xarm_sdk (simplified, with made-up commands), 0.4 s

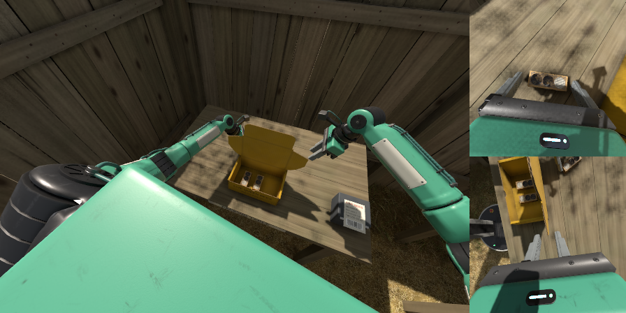R 624 -11 1033, -5 37 -93, 99 16 1, 30. L 713 294 826, 36 -52 -78, -81 -58 1, 103. Base. Camera 121 38 1567, 51 30 -80, 50 -86 0
right.set_servo_cartesian([623.7, -10.6, 1033.1, 179.4, -22.0, 99.2])
right.set_gripper_position(231)
left.set_servo_cartesian([713.1, 293.5, 826.3, 179.5, -39.1, -54.3])
left.set_gripper_position(795)
base.move(0.0, 0.0, 0.0)

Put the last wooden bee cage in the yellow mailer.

right.set_servo_cartesian([623.3, -10.4, 1033.4, 179.4, -22.0, 99.2])
left.set_servo_cartesian([716.2, 287.9, 818.5, 179.6, -39.0, -54.3])
